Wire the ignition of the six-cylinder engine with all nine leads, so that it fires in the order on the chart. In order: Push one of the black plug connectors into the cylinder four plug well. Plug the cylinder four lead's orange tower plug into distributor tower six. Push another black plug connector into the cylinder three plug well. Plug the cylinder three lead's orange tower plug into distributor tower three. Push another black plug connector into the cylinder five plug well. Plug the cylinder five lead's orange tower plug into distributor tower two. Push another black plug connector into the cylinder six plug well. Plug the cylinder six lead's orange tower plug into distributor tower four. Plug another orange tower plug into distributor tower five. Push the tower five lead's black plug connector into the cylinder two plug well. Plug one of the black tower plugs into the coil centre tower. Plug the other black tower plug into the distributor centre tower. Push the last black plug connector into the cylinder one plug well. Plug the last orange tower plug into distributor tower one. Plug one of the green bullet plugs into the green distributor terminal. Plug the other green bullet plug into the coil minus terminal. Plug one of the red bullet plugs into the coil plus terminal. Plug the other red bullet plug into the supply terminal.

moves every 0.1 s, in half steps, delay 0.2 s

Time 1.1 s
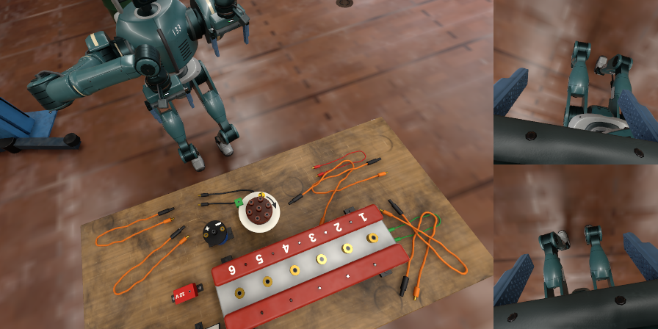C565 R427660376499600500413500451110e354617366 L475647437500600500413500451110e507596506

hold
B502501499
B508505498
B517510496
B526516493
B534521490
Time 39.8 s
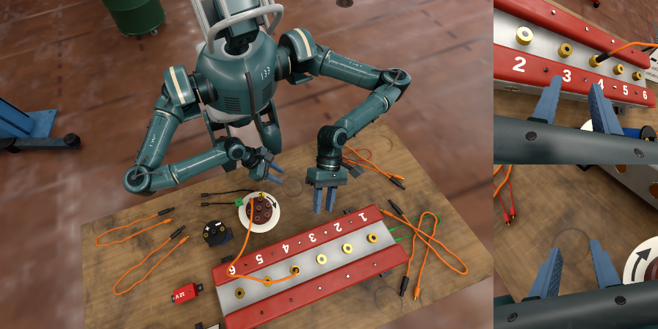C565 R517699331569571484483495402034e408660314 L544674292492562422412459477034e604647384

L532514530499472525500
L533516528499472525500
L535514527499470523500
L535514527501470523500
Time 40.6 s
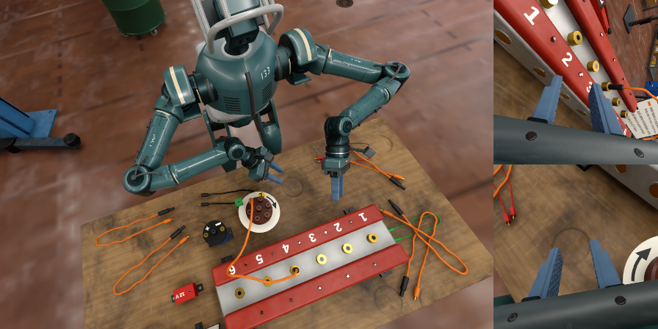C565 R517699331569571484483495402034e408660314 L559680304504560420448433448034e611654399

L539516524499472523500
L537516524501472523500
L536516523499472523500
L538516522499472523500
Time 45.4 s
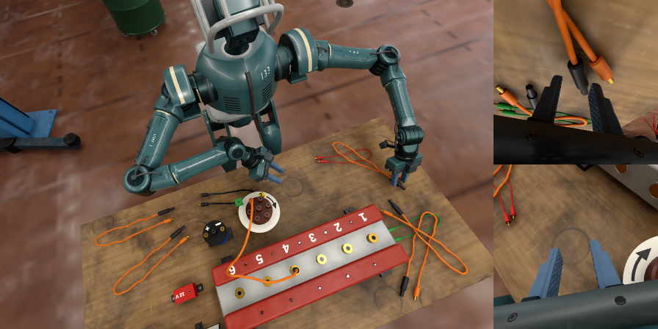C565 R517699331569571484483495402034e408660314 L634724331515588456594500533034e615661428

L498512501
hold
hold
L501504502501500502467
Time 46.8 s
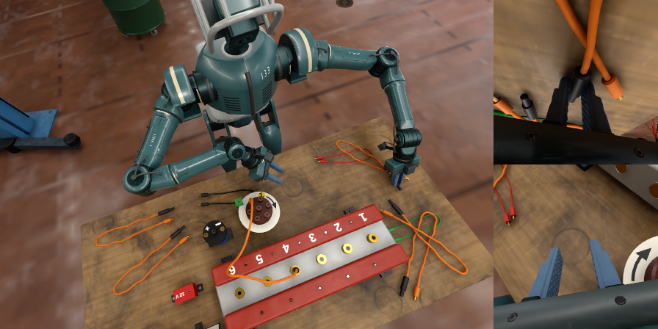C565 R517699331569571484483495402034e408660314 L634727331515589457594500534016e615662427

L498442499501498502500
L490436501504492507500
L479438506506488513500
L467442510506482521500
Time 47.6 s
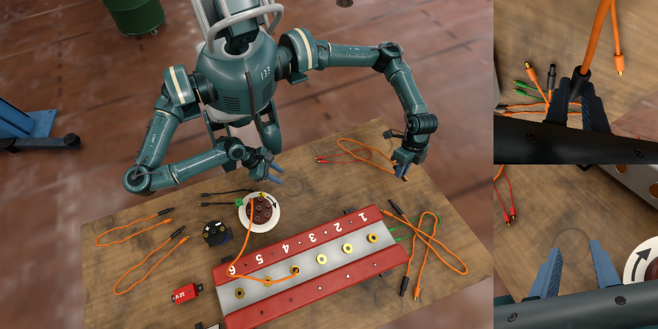C565 R517699331569571484483495402034e408660314 L626705333506593463587513548016e615657428

L453444512509474529500
L453444512511476528500e502484491
L453444512511476528500
L453444512508476527500
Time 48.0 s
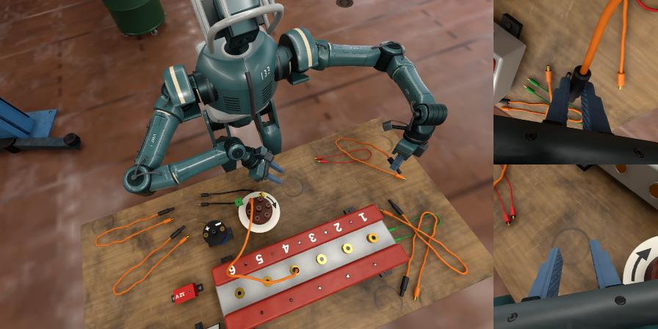C565 R517699331569571484483495402034e408660314 L616693336493595469572526564016e616655426

L455446509508476527500
L455444509510476526500
L453444510511476528500
L453444512509476529500
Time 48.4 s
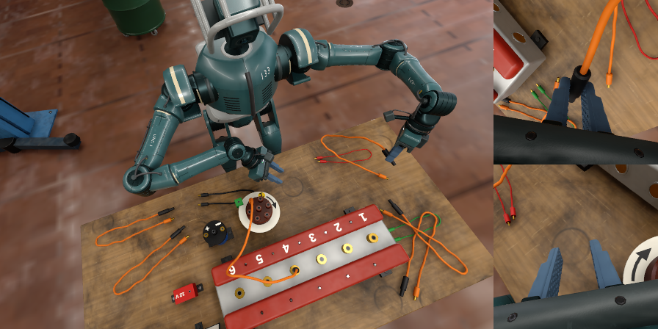C565 R517699331569571484483495402034e408660314 L606681338479594473553534578016e616653425

L453442512509474529500
L453442510508474527500
L452442508508476527500
L455442509509476529500
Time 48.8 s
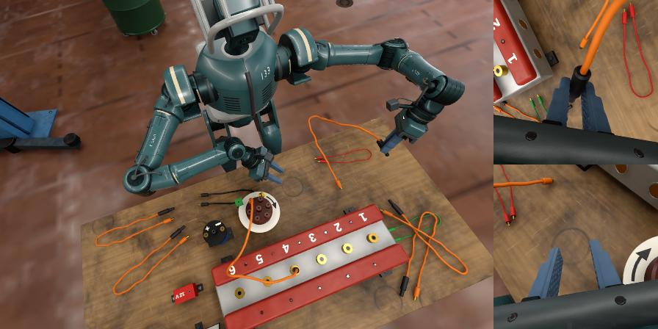C565 R517699331569571484483495402034e408660314 L596669340465590474530537588016e616651423

L457442509511476528500
L457442509510476526500
L454442508508476527500
L452442508509474529500
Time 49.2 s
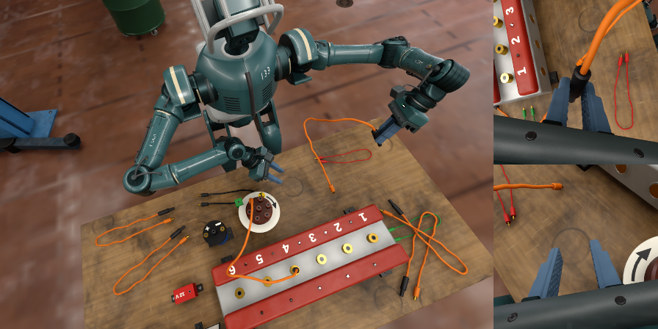C565 R517699331569571484483495402034e408660314 L586657342452583472506535594016e616649422

L455442509509474529500
L457440509509476529500
L455440509509476529500
L454438508509474529500
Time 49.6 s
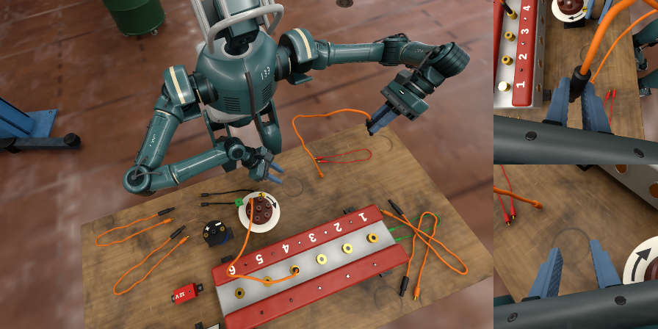C565 R517699331569571484483495402034e408660314 L577644344442575467482528594016e616647423

L456440507509474529500
L458442506508476527500
L460444506508476527500
L460446506508478525500e499486504
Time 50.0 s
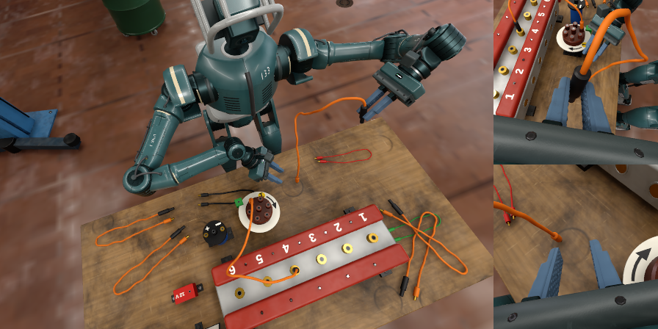C565 R517699331569571484483495402034e408660314 L567631346435564460460515590016e616645423

L464452507507480523500e499488504
L476466505505486517500e499490502
L486480502503492511500e499494504
L494490500
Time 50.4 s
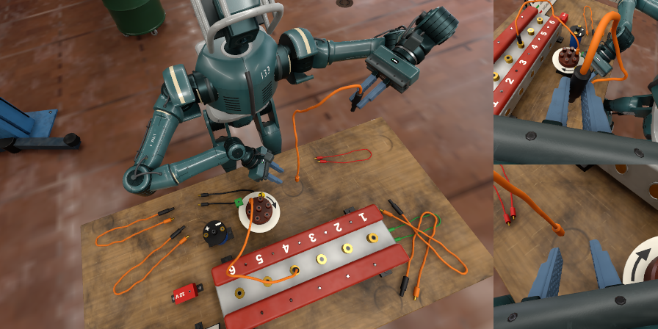C565 R517699331569570484483495402034e408659314 L559620347431555453445502583016e616642424

hold
hold
hold
hold
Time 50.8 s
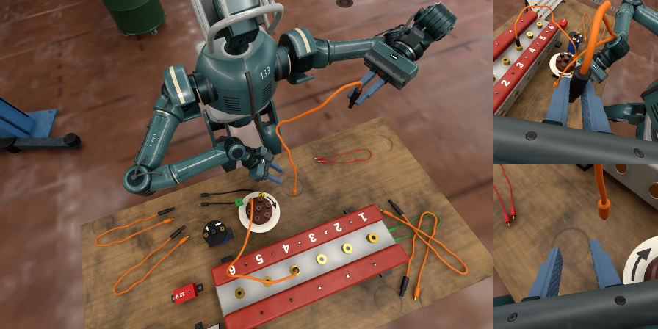C565 R517699331569571484483495402034e408660314 L558618348430553452443500582016e615641424

hold
hold
hold
hold
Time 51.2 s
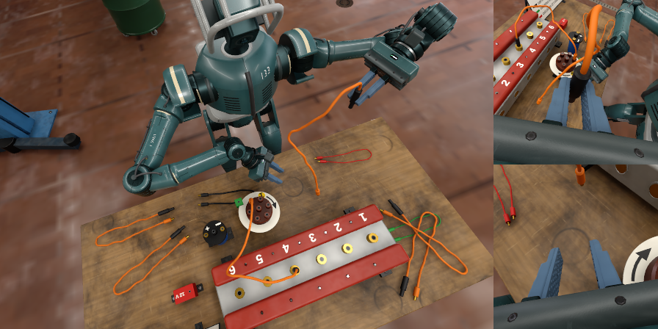C565 R517699331569571484483495402034e408660314 L558618348430553452443500582016e615641424

hold
hold
hold
hold
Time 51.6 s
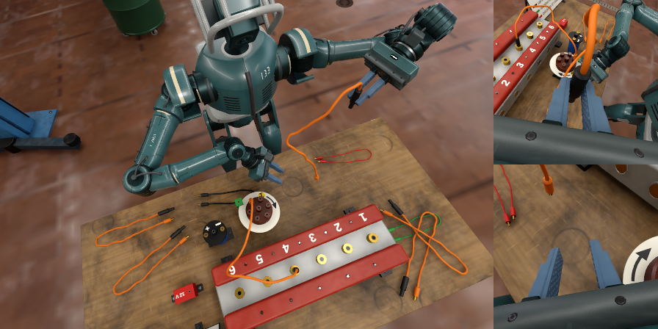C565 R517699331569571484483495402034e408660314 L558618348430553452443500582016e615641424

hold
hold
hold
hold
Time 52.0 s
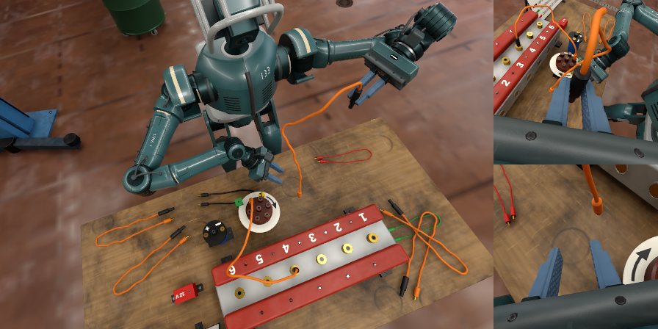C565 R517699331569571484483495402034e408660314 L558618348430553452443500582016e615641424

hold
hold
hold
hold
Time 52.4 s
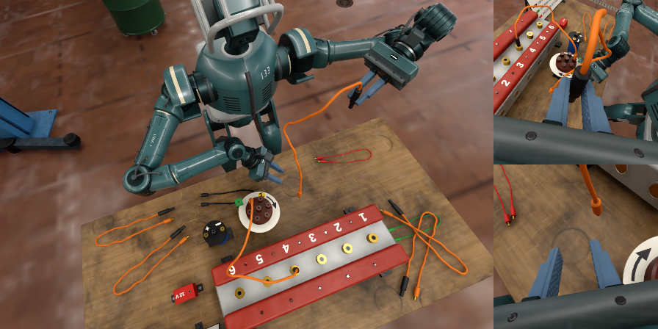C565 R517699331569571484483495402034e408660314 L558618348430553452443500582016e615641424

hold
hold
hold
hold
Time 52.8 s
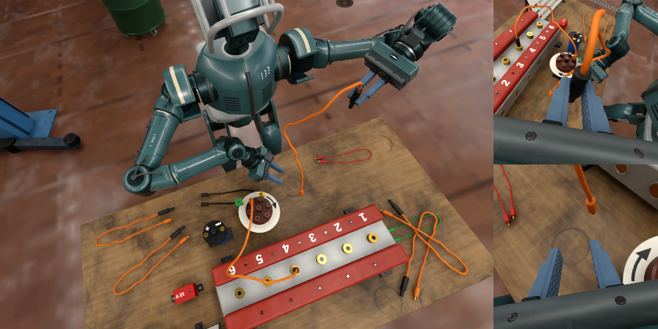C565 R517699331569571484483495402034e408660314 L558618348430553452443500582016e615641424

hold
hold
hold
hold
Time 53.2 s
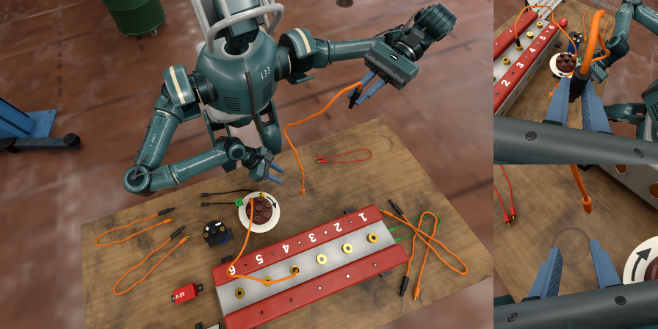C565 R517699331569571484483495402034e408660314 L558618348430553452443500582016e615641424

hold
hold
hold
hold
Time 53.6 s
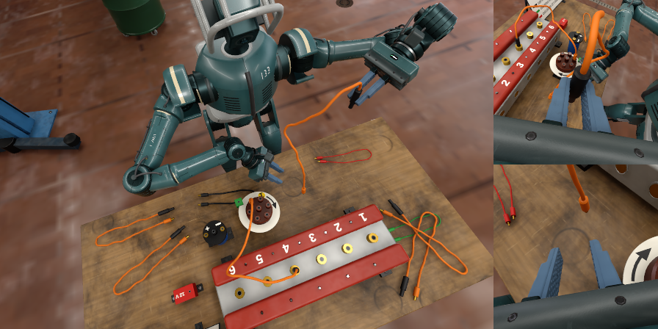C565 R517699331569571484483495402034e408660314 L558618348430553452443500582016e615641424

hold
hold
hold
hold
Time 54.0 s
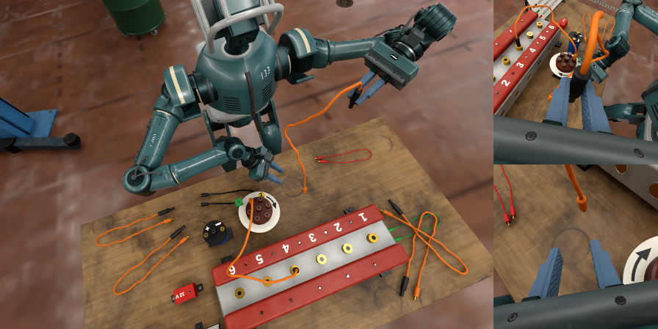C565 R517699331569571484483495402034e408660314 L558618348430553452443500582016e615641424

hold
hold
hold
hold
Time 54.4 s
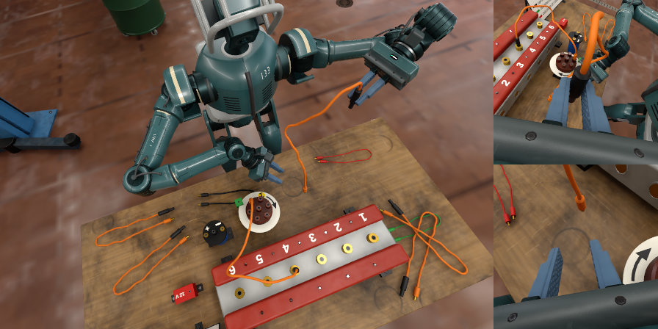C565 R517699331569571484483495402034e408660314 L558618348430553452443500582016e615641424

hold
hold
hold
hold
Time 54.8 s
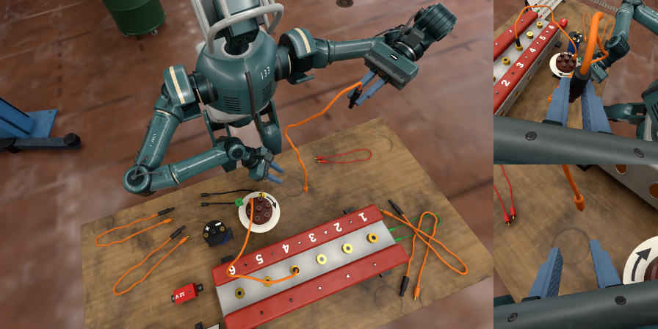C565 R517699331569571484483495402034e408660314 L558618348430553452443500582016e615641424

hold
hold
hold
hold
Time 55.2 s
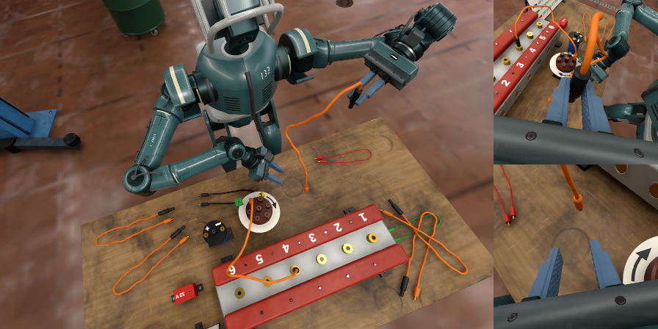C565 R517699331569571484483495402034e408660314 L558618348430553452443500582016e615641424

hold
hold
hold
hold
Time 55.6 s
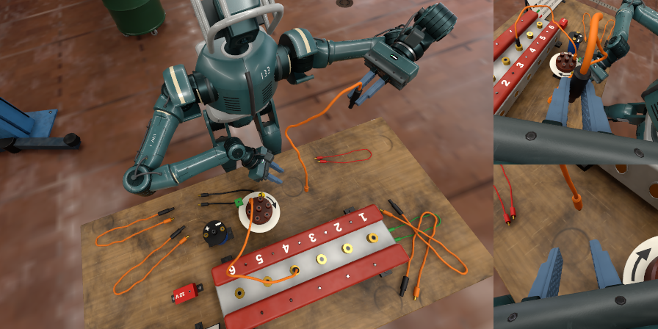C565 R517699331569571484483495402034e408660314 L558618348430553452443500582016e615641424

hold
hold
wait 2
R502502499500502500500
R504504501501506498500
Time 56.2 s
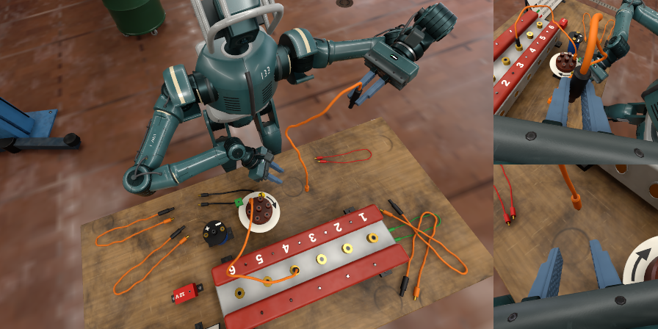C565 R517699331569571484483495402034e408660314 L558618348430553452443500582016e615641424

R511506503501514496500
R518510503499522496500
R522512504499528496500
R524514503498530494500
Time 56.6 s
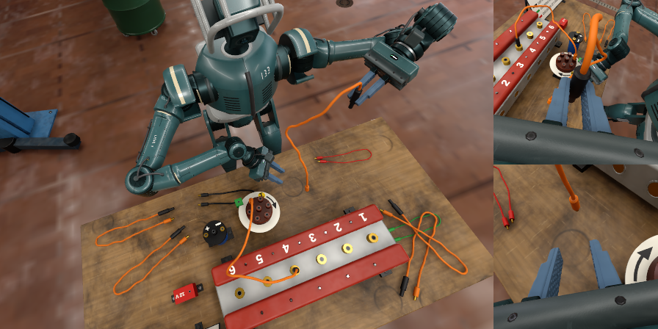C565 R518700331569570481478495403034e410662314 L558618348430553452443500582016e615641424

R524514503498530492500
R524514503500532494500
R524514503500532494500
R525516505498532494500
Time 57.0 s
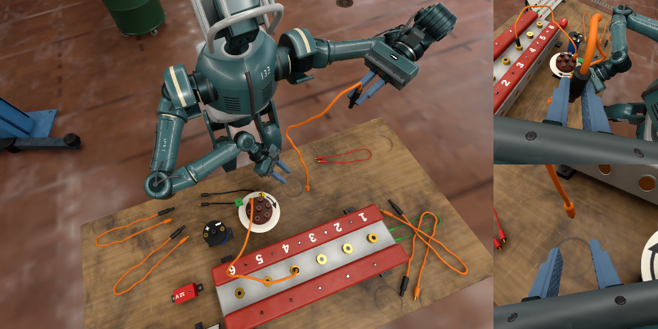C565 R523702331566567465457495410034e422669313 L558618348430553452443500582016e615641424

R523516506498532494500
R523514506500532494500e566520511
R523512501500528494500e562496506
R524512495498522494500e555480502
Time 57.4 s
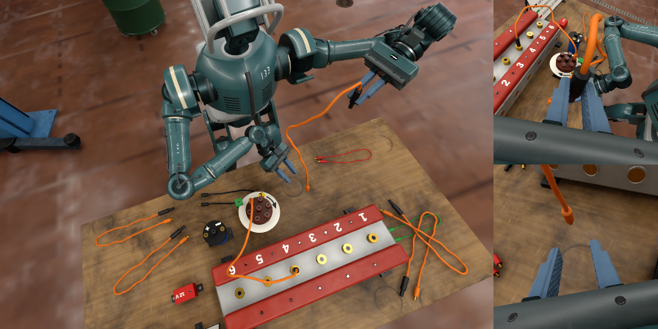C565 R528706332559564450437497422034e436677315 L558618348430553452443500582016e615641424

R525510486499516496500e541472498
R525510480499510498500e530468497
R521506481e517470495
R515504487e509476495
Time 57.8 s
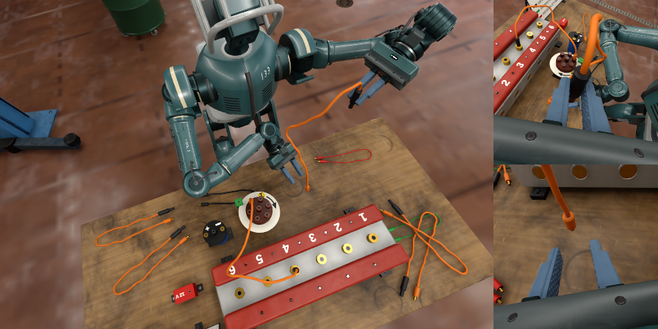C565 R533708331552561440424499434034e448674316 L558618348430553452443500582016e615642424

R506502492
hold
hold
hold
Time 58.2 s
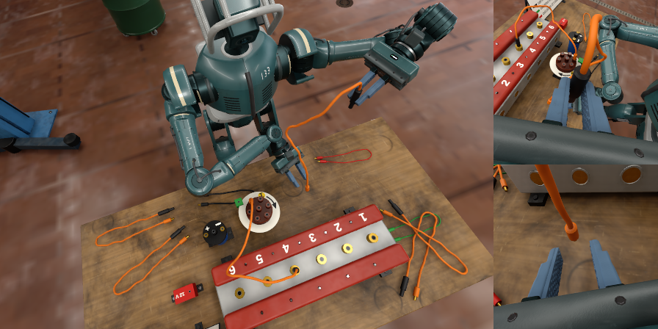C565 R537709328551561439423499436034e450669315 L558618348430553452443500582016e615641424

R505498496502500499500
R510496491503498497500e499484496
R514496485503498495500e498474492
R516498483503498495500e498478494
